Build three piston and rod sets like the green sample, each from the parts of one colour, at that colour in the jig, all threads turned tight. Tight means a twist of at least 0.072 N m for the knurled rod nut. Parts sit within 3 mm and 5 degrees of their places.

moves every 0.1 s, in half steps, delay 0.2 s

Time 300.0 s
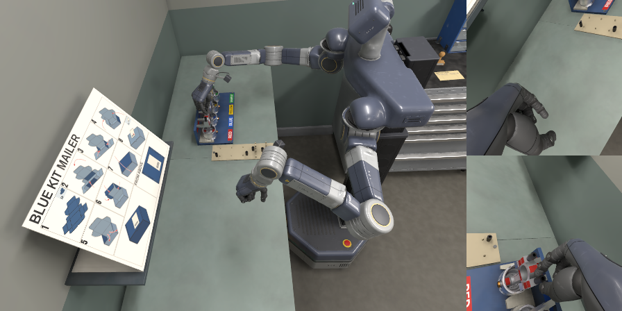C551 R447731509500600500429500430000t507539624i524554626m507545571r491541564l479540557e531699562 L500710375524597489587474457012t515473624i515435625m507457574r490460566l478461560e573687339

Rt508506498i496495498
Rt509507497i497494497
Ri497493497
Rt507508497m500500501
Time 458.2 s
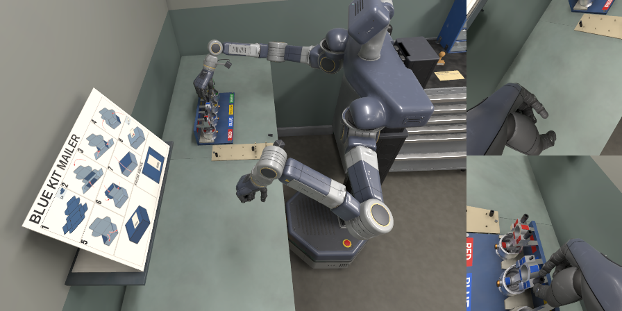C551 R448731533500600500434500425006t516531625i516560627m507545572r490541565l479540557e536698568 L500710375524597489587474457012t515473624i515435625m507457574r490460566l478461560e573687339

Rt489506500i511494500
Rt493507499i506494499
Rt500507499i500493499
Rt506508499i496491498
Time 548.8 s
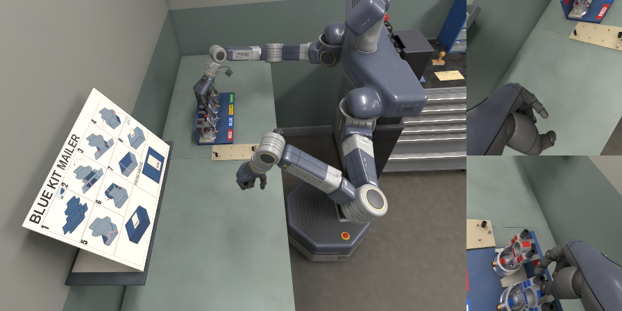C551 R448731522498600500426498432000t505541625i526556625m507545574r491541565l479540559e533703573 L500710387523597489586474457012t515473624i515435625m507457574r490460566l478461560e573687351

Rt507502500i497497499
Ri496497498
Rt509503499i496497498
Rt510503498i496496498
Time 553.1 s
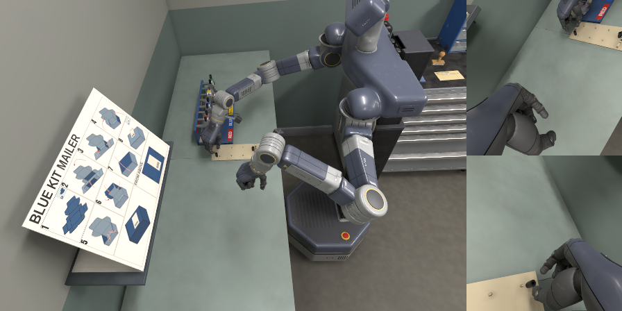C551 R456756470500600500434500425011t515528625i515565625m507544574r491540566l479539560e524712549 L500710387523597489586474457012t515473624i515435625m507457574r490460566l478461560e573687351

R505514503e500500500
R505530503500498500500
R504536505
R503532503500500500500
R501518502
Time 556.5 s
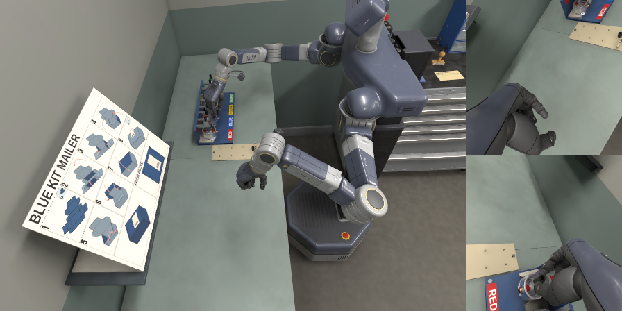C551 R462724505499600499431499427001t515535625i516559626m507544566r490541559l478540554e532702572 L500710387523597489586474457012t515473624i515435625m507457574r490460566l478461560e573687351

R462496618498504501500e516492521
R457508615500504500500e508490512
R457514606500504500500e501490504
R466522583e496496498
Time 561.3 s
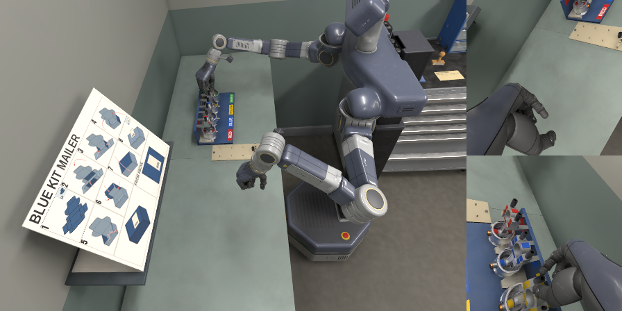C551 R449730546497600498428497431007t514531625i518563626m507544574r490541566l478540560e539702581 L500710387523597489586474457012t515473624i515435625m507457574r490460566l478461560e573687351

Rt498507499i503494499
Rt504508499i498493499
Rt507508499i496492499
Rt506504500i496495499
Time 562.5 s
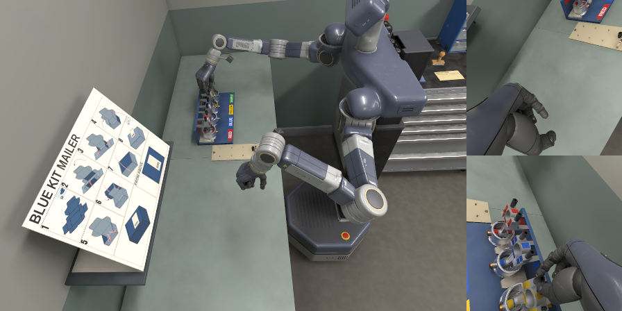C551 R449730546497600498428497431000t511536625i519558626m507544574r490541566l478540560e539702581 L500710387523597489586474457012t515473624i515435625m507457574r490460566l478461560e573687351

Rt503500500i498501500
Rt502497500i498504500
Rt502496500i499505500
Rt498497500i502503500
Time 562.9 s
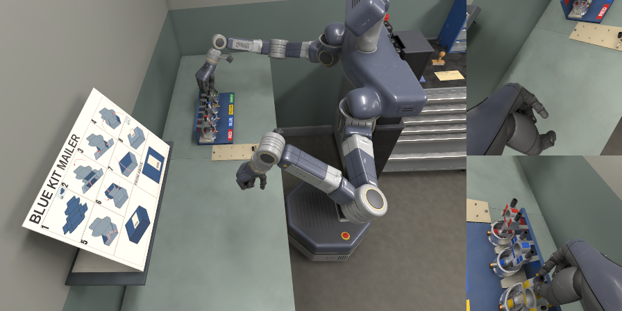C551 R449730546497600498428497431003t516534625i516560626m507544574r490541566l478540560e539702581 L500710387523597489586474457012t515473624i515435625m507457574r490460566l478461560e573687351

Rt492499500i507501500
Rt488503500i511497500
Rt489506500i510495500
Rt495507500i505494500
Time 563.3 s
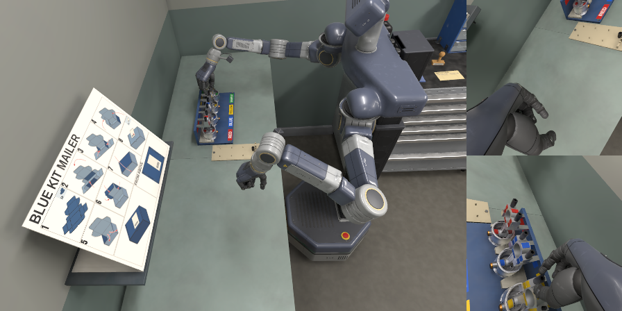C551 R449730546497600498428497431007t512531625i520563626m507544574r490541566l478540560e539702581 L500710387523597489586474457012t515473624i515435625m507457574r490460566l478461560e573687351

Rt501508499i499493499
Rt506508499i496492498
Rt507505500i496494499
Rt506503500
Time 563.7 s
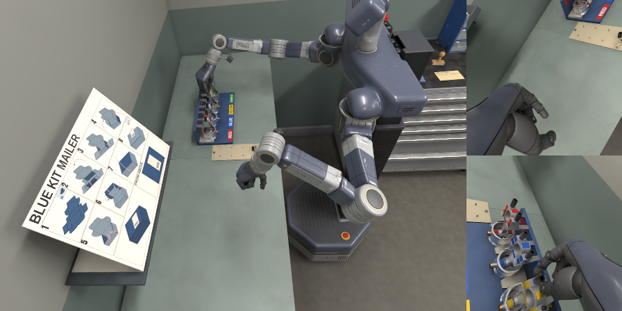C551 R449730546497600498428497431000t505539625i526556626m507544574r490541566l478540560e539702581 L500710387523597489586474457012t515473624i515435625m507457574r490460566l478461560e573687351

Rt506503499i497496498
R503500500t507503499i497496498
Rt507503499i496496498
Rt508504498i496496498
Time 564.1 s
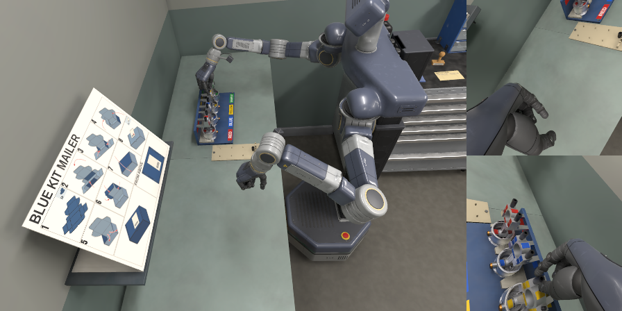C551 R449730546497600498428497431000t507539625i524556626m507544574r490541566l478540560e539702581 L500710387523597489586474457012t515473624i515435625m507457574r490460566l478461560e573687351

Rt509505498i496495498
Ri496494498
Rt507507498
Rt504500500i498500500
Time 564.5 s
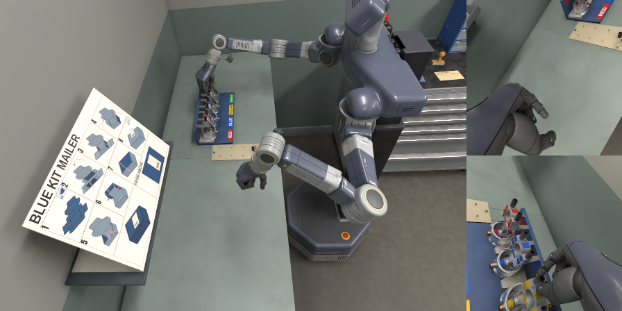C551 R449730546497600498428497431001t512536625i518558626m507544574r490541566l478540560e539702581 L500710387523597489586474457012t515473624i515435625m507457574r490460566l478461560e573687351

Rt503498500i500503500
Rt502496500i499505500
Rt500497500i501504500
Rt494498500i505502500
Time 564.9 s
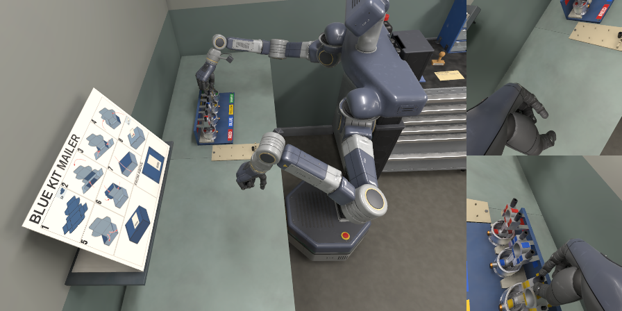C551 R449730546497600498428497431004t516534625i516561626m507544574r490541566l478540560e539702581 L500710387523597489586474457012t515473624i515435625m507457574r490460566l478461560e573687351

Rt490502500i510498500
Rt488505500i511495500
Rt492506500i507494500
Rt499507499i501493499
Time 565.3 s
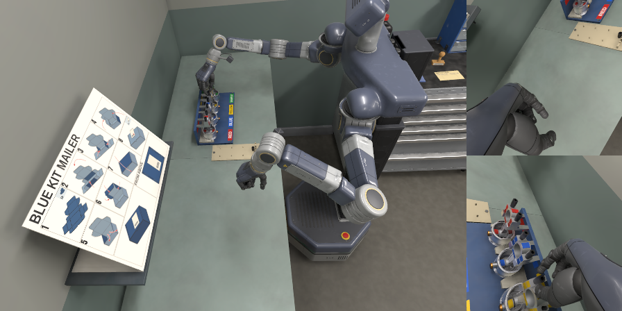C551 R449730546497600498428497431006t509532625i523562626m507544574r490541566l478540560e539702581 L500710387523597489586474457012t515473624i515435625m507457574r490460566l478461560e573687351

Rt505508499i497492498
Rt507508499i496492498
Rt506504500i496495499
Rt506503500i497496499
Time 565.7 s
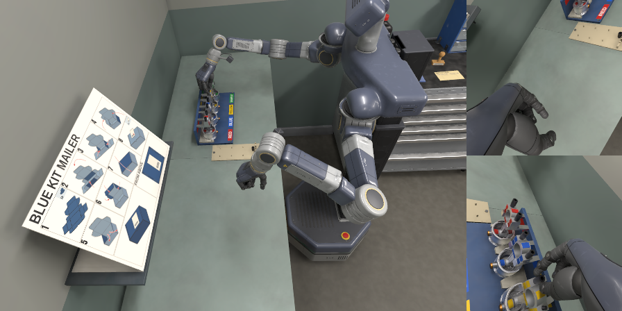C551 R449730546497600498428497431000t506539625i526555626m507544574r490541566l478540560e539702581 L500710387523597489586474457012t515473624i515435625m507457574r490460566l478461560e573687351

Rt507503499i497496498
Rt507504499i496496498
Rt508504498i496496498
Rt508505498i496496498
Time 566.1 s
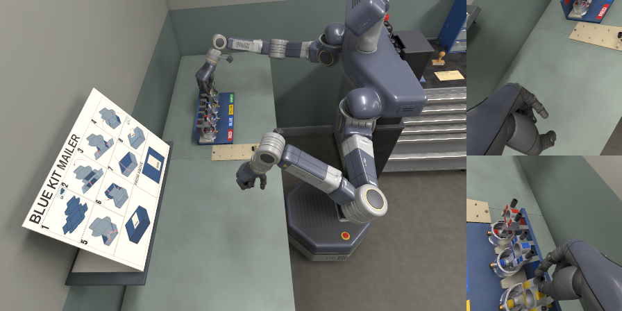C551 R449730546497600498428497431000t508538625i523556626m507544574r490541566l478540560e539702581 L500710387523597489586474457012t515473624i515435625m507457574r490460566l478461560e573687351

Rt508506498i496495498
Rt508507498
hold
Rt503499500i499501500
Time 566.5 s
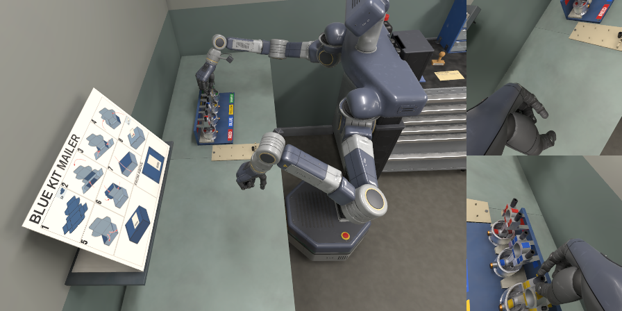C551 R449730546497600498428497431001t513535625i517559626m507544574r490541566l478540560e539702581 L500710387523597489586474457012t515473624i515435625m507457574r490460566l478461560e573687351

Rt502496500i499504500
Rt501496500i499505500
Rt497497500i503503500
Rt491500500i508500500
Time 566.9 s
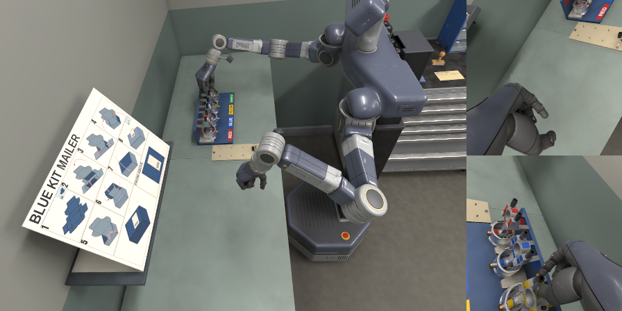C551 R449730546497600498428497431005t516533625i516561626m507544574r490541566l478540560e539702581 L500710387523597489586474457012t515473624i515435625m507457574r490460566l478461560e573687351

Rt488504500i511496500
Rt490506500i510495500
Rt496507499i504494499
Rt503508499i498493499
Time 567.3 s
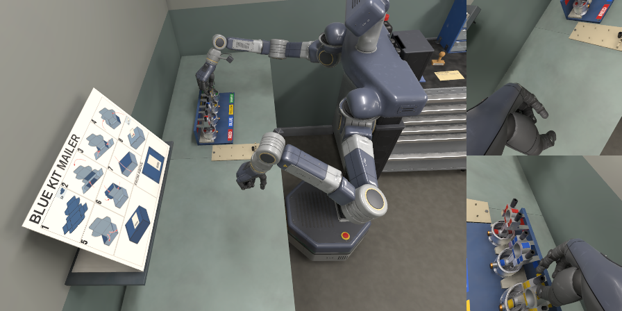C551 R449730546497600498428497431005t506533625i525561626m507544574r490541566l478540560e539702581 L500710387523597489586474457012t515473624i515435625m507457574r490460566l478461560e573687351

Rt506508499i495491498
Rt507505500i496494499
Ri497496499
Rt506503499
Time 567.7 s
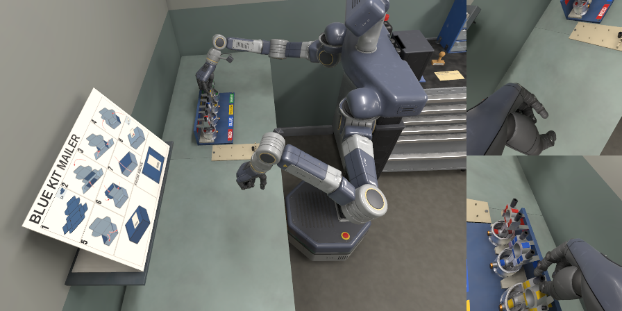C551 R449730546497600498428497431000t506540625i525555626m507544574r490541566l478540560e539702581 L500710387523597489586474457012t515473624i515435625m507457574r490460566l478461560e573687351

Rt507503499i497496498
Rt508504498i496496498
Rt508504498i495496498
Rt508505498
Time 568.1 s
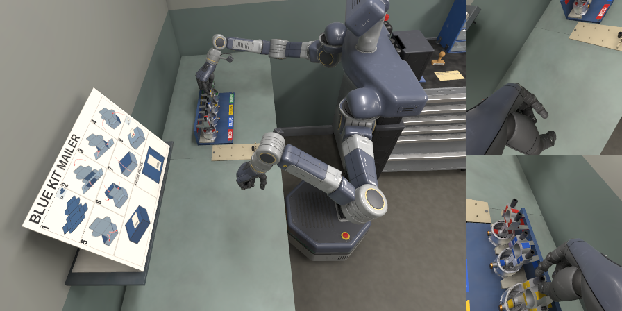C551 R449730546497600498428497431000t508538625i523556626m507544574r490541566l478540560e539702581 L500710387523597489586474457012t515473624i515435625m507457574r490460566l478461560e573687351

Rt508506498i497494498
Ri498494498
Rt504500500i498501500
Rt503497500i499504500
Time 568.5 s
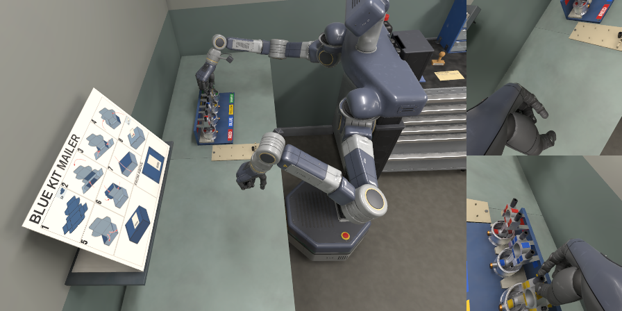C551 R448730546497600498428497431001t513535625i517558626m507544574r490541566l478540560e539702581 L500710387523597489586474457012t515473624i515435625m507457574r490460566l478461560e573687351

Rt502496500i499505500
Rt499497500i501504500
Rt493499500i506501500
Rt489503500i510497500
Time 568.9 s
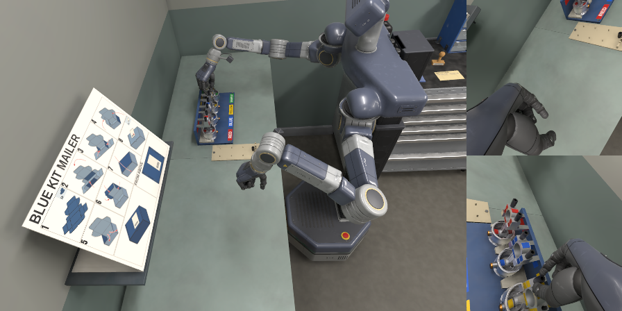C551 R449730546497600498428497431006t517532625i516562626m507544574r490541566l478540560e539702581 L500710387523597489586474457012t515473624i515435625m507457574r490460566l478461560e573687351

R501500502t489506500i511495500
Rt494507500i506494500
Rt500507499i500493499
Rt505508499i496492498
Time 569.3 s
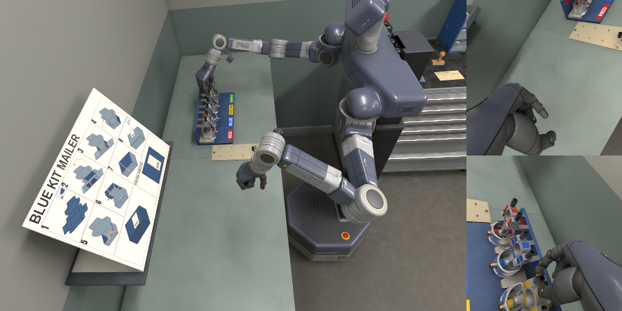C551 R448730546497600498428497431003t505534625i527560626m507544574r490541566l478540560e539702581 L500710387523597489586474457012t515473624i515435625m507457574r490460566l478461560e573687351

Rt506507499i495492498
Rt506504500i497496499
Ri497496499
Rt507503499i497496498
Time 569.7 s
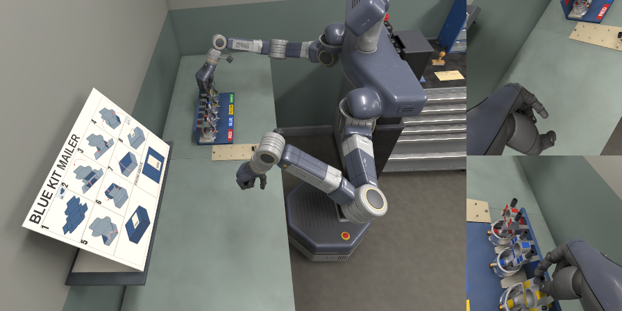C551 R448730546497600498428497431000t506540625i524555626m507544574r490541566l478540560e539702581 L500710387523597489586474457012t515473624i515435625m507457574r490460566l478461560e573687351

Rt507503499i496496498
Rt508504498i496496498
Rt508505498i496495498
Rt509506498i497495498
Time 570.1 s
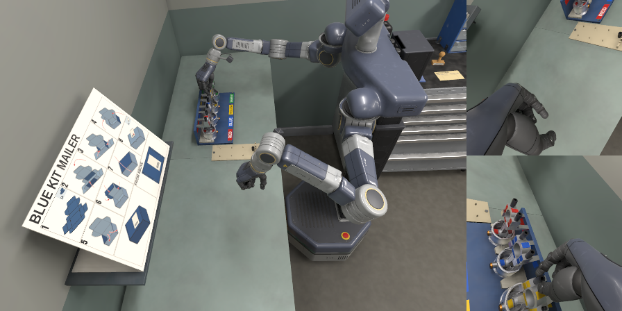C551 R448730546497600498428497431000t509537625i521557626m507544574r490541566l478540560e539702580 L500710387523597489586474457012t515473624i515435625m507457574r490460566l478461560e573687351

Ri498494498
hold
Rt503498500i498502500
Rt502496500i498505500
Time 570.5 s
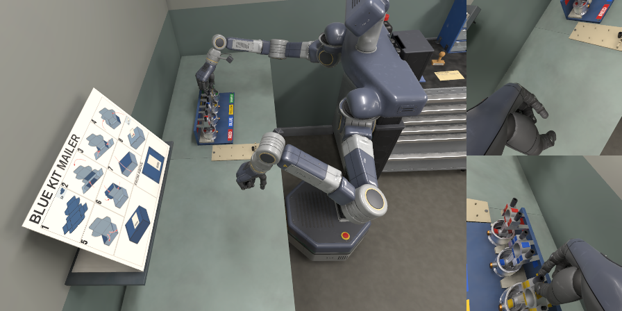C551 R448731546497600498428497431001t514535625i517559626m507544574r490541566l478540560e539702581 L500710387523597489586474457012t515473624i515435625m507457574r490460566l478461560e573687351

Rt501496500i500505500
Rt496498500i504503500
Rt490501500i509499500
Rt488504500i511495500
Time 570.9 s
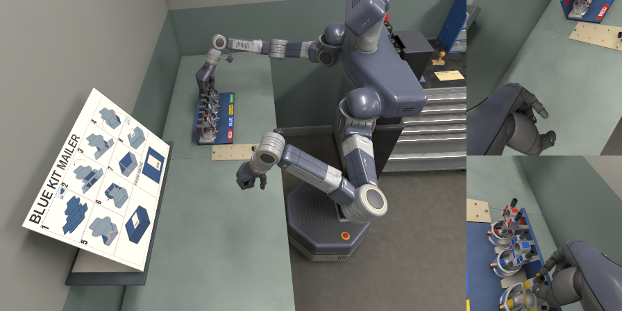C551 R449730546497600498428497431007t516532625i516563626m507544574r490541566l478540560e539702581 L500710387523597489586474457012t515473624i515435625m507457574r490460566l478461560e573687351

Rt491506500i508494500
Rt498507499i503494499
Rt504508499i498493499
Rt507508499i496492498
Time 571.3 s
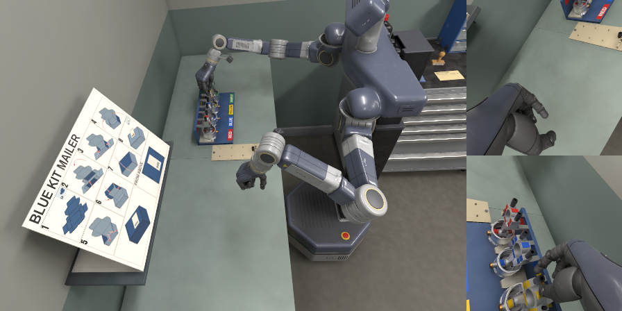C551 R448731546497600498428497431001t504535625i527559626m507544574r490541566l478540560e539702581 L500710387523597489586474457012t515473624i515435625m507457574r490460566l478461560e573687351

Rt506504500i496495499
Rt506503500
Rt506503499i496496498
Rt507503499
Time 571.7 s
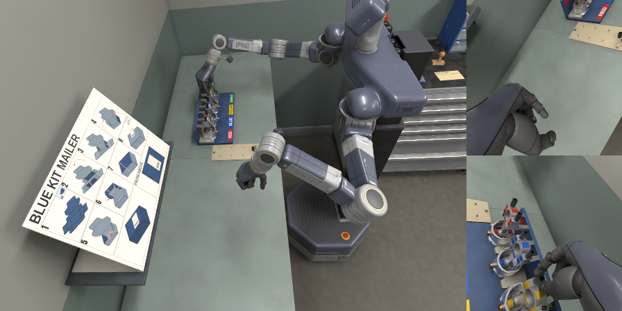C551 R448730546497600498428497431000t507540625i525555626m507544574r490541566l478540560e539702581 L500710387523597489586474457012t515473624i515435625m507457574r490460566l478461560e573687351

Rt508504498i496496498
Rt508505498i496496498
Rt508506498i496495498
Rt508506498i497494498
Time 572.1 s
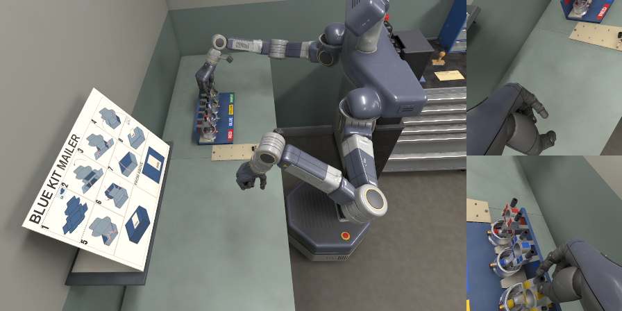C551 R448731546497600498428497431000t510537625i521557626m507544574r490541566l478540560e539702580 L500710387523597489586474457012t515473624i515435625m507457574r490460566l478461560e573687351

hold
Rt503499500i498501500
Rt502497500i499504500
Rt501496500i499505500
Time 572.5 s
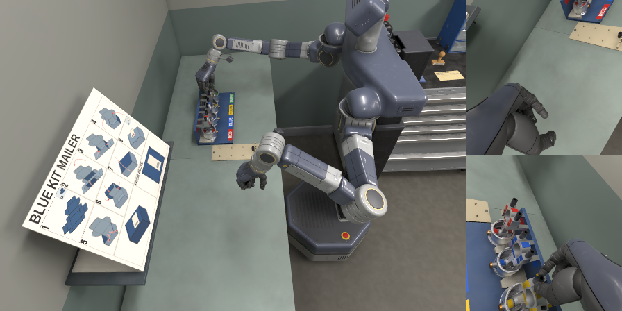C551 R448731546497600498428497431001t515535625i516559626m507544574r490541566l478540560e539702581 L500710387523597489586474457012t515473624i515435625m507457574r490460566l478461560e573687351

Rt498497500i502503500
Rt492499500i507501500
Rt489503500i511497500
Rt489506500i510495500
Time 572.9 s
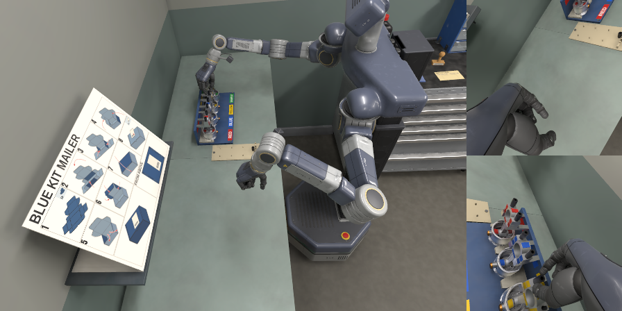C551 R448730546497600498428497431007t515531625i517563626m507544574r490541566l478540560e539702581 L500710387523597489586474457012t515473624i515435625m507457574r490460566l478461560e573687351

Rt495507500i505494500
Rt501508499i499493499
Rt506508499i496492498
Rt507505499i496494498
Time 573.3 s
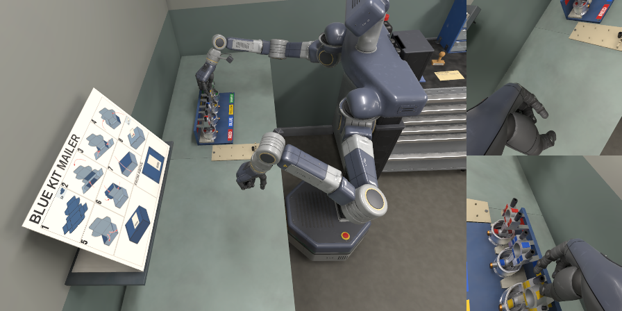C551 R448730546497600498428497431001t504536625i527559626m507544574r490541566l478540560e539702581 L500710387523597489586474457012t515473624i515435625m507457574r490460566l478461560e573687351

hold
Rt506503500i497496499
Rt507503499
Rt507504499i496496498
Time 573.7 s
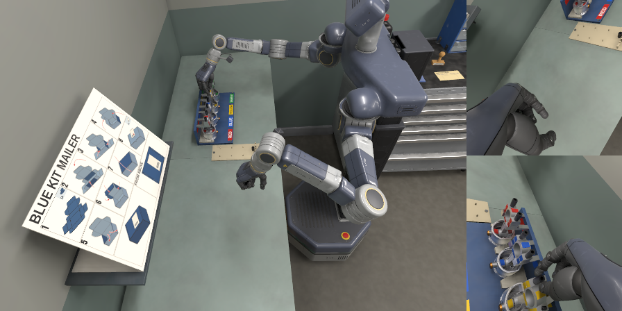C551 R448731546497600498428497431000t507539625i524555626m507544574r490541566l478540560e539702581 L500710387523597489586474457012t515473624i515435625m507457574r490460566l478461560e573687351

Rt508504498i496496498
Rt508505498i495495498
Rt508506498
Rt507507498i497494498
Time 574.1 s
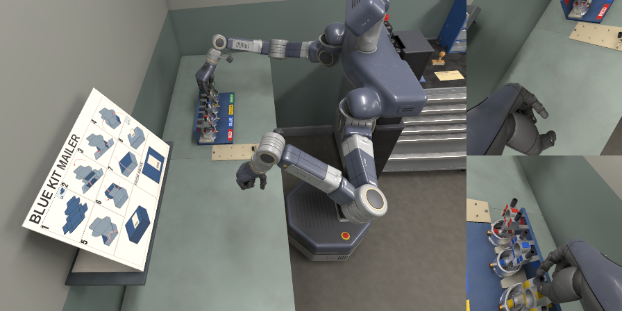C551 R448731546497600498428497431000t510537625i520558626m507544574r490541566l478540560e539702580 L500710387523597489586474457012t515473624i515435625m507457574r490460566l478461560e573687351

Rt504500500i498500500
Rt504498500i499503500
Rt503496500i499505500
Rt501496500i501504500
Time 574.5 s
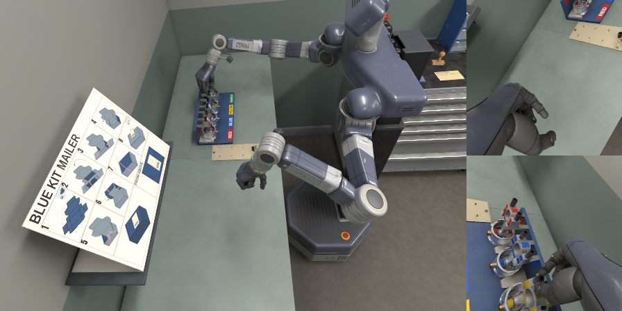C551 R448731546497600498428497431001t514535625i516559626m507544574r490541566l478540560e539702581 L500710387523597489586474457012t515473624i515435625m507457574r490460566l478461560e573687351

Rt494498500i505502500
Rt490502500i510498500
Rt488505500i511495500
Rt492507500i507494500
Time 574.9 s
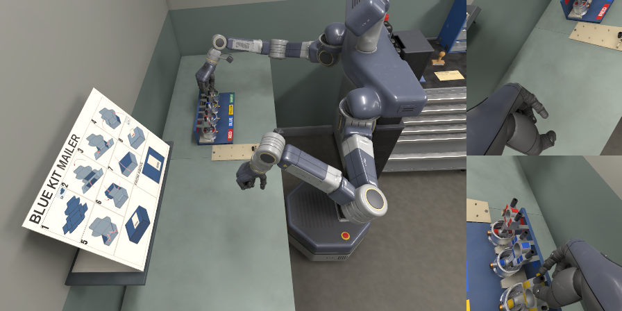C551 R448730546497600498428497431008t513531625i519563626m507544574r490541566l478540560e539702581 L500710387523597489586474457012t515473624i515435625m507457574r490460566l478461560e573687351

Rt498507499i501493499
Rt505508499i497492498
Rt507508499i496492498
Rt506504500i496496499
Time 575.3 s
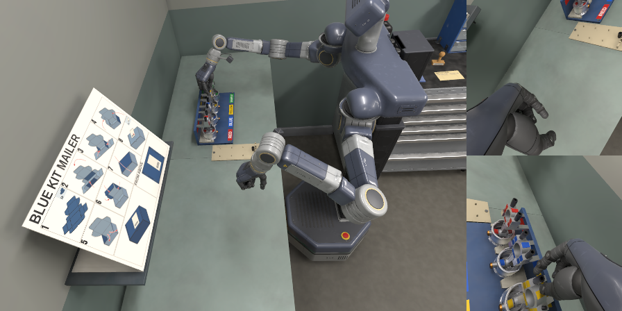C551 R448730546497600498428497431000t504538625i527556626m507544574r490541566l478540560e539702581 L500710387523597489586474457012t515473624i515435625m507457574r490460566l478461560e573687351

Rt506503500
Rt507503499i497496498
R503500500t507503499i497496498
Rt508504498i496496498
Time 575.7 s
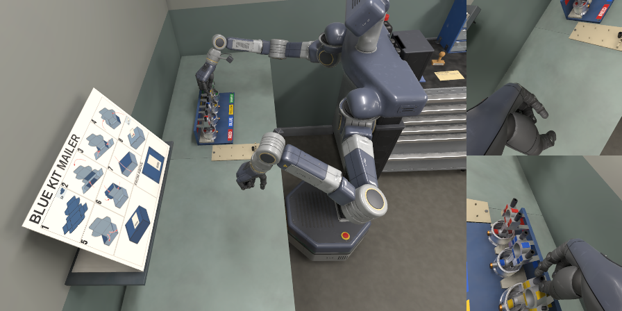C551 R448730546497600498428497431000t507539625i523556626m507544574r490541566l478540560e539702581 L500710387523597489586474457012t515473624i515435625m507457574r490460566l478461560e573687351

Rt508505498i495495498
Rt508506498i496495498
Rt508506498i497494498
hold
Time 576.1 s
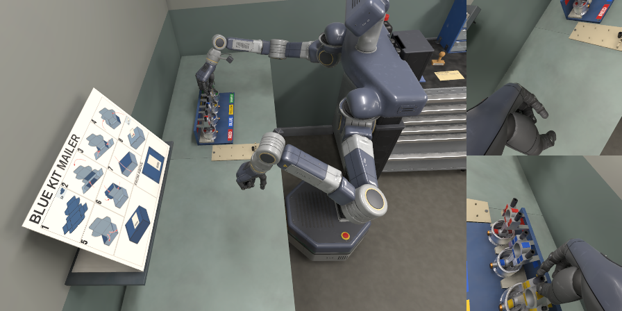C551 R448731546497600498428497431000t511536625i518558626m507544574r490541566l478540560e539703581 L500710387523597489586474457012t515473624i515435625m507457574r490460566l478461560e573687351

Rt504499500i499502500
Rt502496500i499505500
Rt501496500
Rt497497500i503503500
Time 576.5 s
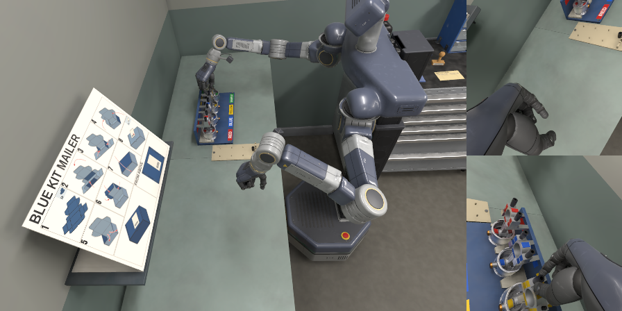C551 R448731546497600498428497431003t516534625i516560626m507544574r490541566l478540560e539703581 L500710387523597489586474457012t515473624i515435625m507457574r490460566l478461560e573687351

Rt491500500i508500500
Rt488504500i511496500
Rt490506500i510495500
Rt496507500i504494500
